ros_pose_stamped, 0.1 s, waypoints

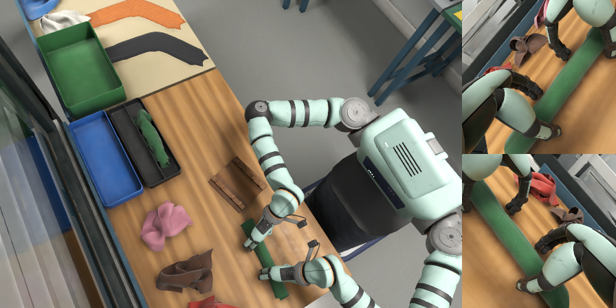R 601 -47 816, 6 10 -99, 98 18 7, 54, tips 13 6 105, 18 72 106, 3 73 105. L 609 57 815, 4 -11 -99, -93 36 -8, 54, tips 13 -6 104, 18 -73 106, 4 -73 105. Base. Camera 854 40 1938, -27 -31 -91, -86 49 8
right_pose: {position: {x: 0.6011, y: -0.0466, z: 0.8156}, orientation: {x: -0.636, y: -0.769, z: -0.057, w: 0.010}}
right_gripper: {position: 0.0541}
right_thumb: {thumb_x: 0.0128, thumb_y: 0.0058, thumb_z: 0.1049}
right_index: {index_x: 0.0177, index_y: 0.0724, index_z: 0.1055}
right_middle: {middle_x: 0.0033, middle_y: 0.0727, middle_z: 0.1054}
left_pose: {position: {x: 0.6093, y: 0.0567, z: 0.8155}, orientation: {x: 0.562, y: -0.825, z: 0.056, w: 0.015}}
left_gripper: {position: 0.0542}
left_thumb: {thumb_x: 0.0129, thumb_y: -0.0060, thumb_z: 0.1045}
left_index: {index_x: 0.0176, index_y: -0.0727, index_z: 0.1056}
left_middle: {middle_x: 0.0037, middle_y: -0.0728, middle_z: 0.1054}
base: {forward: 0.0000, left: 0.0000, turn_left: 0.000}

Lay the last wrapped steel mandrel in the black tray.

right_pose: {position: {x: 0.6010, y: -0.0467, z: 0.8125}, orientation: {x: -0.634, y: -0.771, z: -0.055, w: 0.007}}
right_gripper: {position: 0.0532}
right_thumb: {thumb_x: 0.0127, thumb_y: 0.0066, thumb_z: 0.1048}
right_index: {index_x: 0.0177, index_y: 0.0714, index_z: 0.1055}
right_middle: {middle_x: 0.0033, middle_y: 0.0725, middle_z: 0.1054}
left_pose: {position: {x: 0.6096, y: 0.0569, z: 0.8127}, orientation: {x: 0.562, y: -0.825, z: 0.056, w: 0.015}}
left_gripper: {position: 0.0537}
left_thumb: {thumb_x: 0.0129, thumb_y: -0.0072, thumb_z: 0.1045}
left_index: {index_x: 0.0177, index_y: -0.0721, index_z: 0.1056}
left_middle: {middle_x: 0.0037, middle_y: -0.0722, middle_z: 0.1054}
base: {forward: -0.0002, left: 0.0006, turn_left: 0.000}
